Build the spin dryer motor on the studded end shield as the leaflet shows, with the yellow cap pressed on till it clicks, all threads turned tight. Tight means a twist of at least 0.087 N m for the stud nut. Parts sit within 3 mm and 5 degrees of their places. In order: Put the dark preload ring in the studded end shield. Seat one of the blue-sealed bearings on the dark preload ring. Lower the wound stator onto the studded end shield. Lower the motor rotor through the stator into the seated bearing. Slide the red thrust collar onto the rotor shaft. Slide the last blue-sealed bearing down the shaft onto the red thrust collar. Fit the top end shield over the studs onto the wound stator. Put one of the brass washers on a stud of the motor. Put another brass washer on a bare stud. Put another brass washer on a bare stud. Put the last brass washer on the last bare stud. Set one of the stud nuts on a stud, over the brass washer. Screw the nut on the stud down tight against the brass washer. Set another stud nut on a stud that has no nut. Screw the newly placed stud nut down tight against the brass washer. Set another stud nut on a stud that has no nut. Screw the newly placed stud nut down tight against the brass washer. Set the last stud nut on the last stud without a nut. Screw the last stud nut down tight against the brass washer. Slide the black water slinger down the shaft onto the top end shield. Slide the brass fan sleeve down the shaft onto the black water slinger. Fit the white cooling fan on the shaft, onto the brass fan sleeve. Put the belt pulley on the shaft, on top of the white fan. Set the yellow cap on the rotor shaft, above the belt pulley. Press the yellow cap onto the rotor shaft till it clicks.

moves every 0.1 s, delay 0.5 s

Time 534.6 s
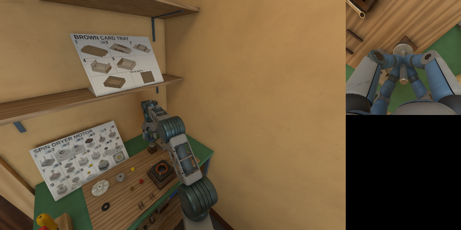C530 R461644417500600501433499574006t500488657i513500657m500513657r487500657e497577356

R520483456
R519485457e529489468
R517492460e528493472
R516500465
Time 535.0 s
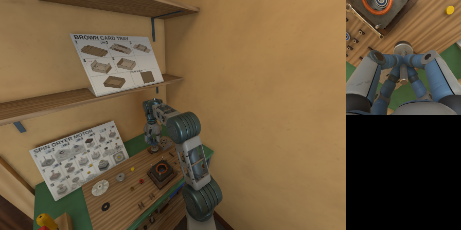C530 R470637399500600501433499574006t500488657i513500657m500513657r487500657e507564340

R510509477
R504514489
R501510497
hold
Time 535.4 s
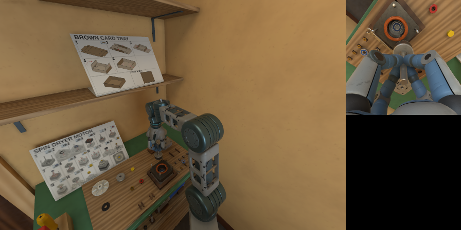C530 R478631381500600501433499574006t500488657i513500657m500513657r487500657e520557324

hold
hold
R500499500
R500501500
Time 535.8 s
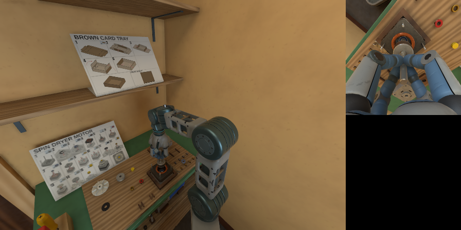C530 R482635372500600500433500574006t500488657i513500657m500513657r487500657e527556317

R500503500
R500504500
R500503500
R500503499
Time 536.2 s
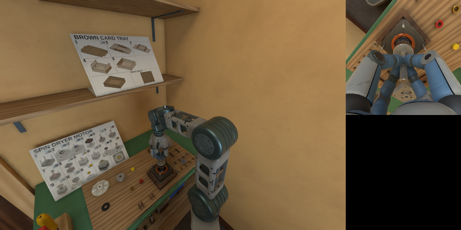C530 R481635372500600500433500574006t500488657i513500657m500513657r487500657e527556317

R500504500
R500504500
R500504500
R500504499
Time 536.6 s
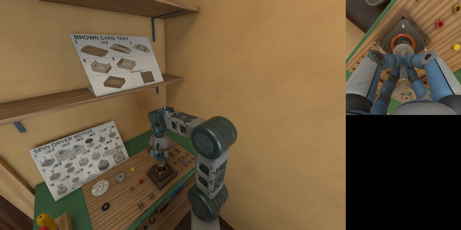C530 R481637372500600500433500574006t500488657i513500657m500513657r487500657e526556318

R500504500
R500504500
R500504500
R500504499
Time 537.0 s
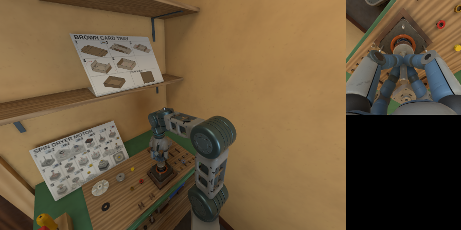C530 R481639372500600500433500574006t500488657i513500657m500513657r487500657e526556318

R500504500
R501504500
R501504500
R500504499
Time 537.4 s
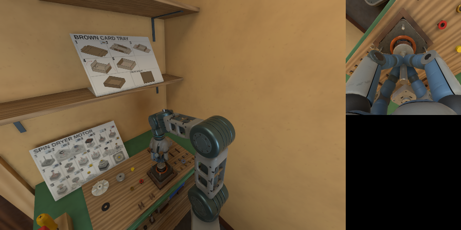C530 R481642372500600500433500574006t500488657i513500657m500513657r487500657e526556319

R500504500
R500504500
R500504500
R500505500
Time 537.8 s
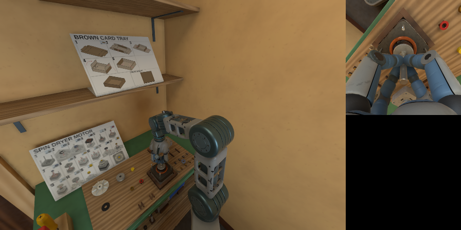C530 R482645372500600500433500574006t500488657i513500657m500513657r487500657e525556319

R500505500
R500504499
R500503499
R500504500
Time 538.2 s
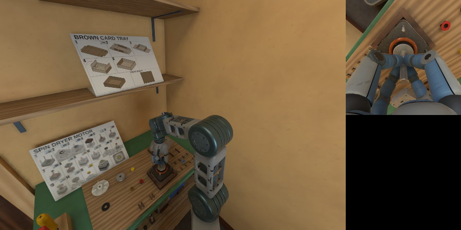C530 R481647372500600500433500574006t500488657i513500657m500513657r487500657e525556320

R500504500
hold
hold
R500500500t500508496i486500492m500485492r515500492
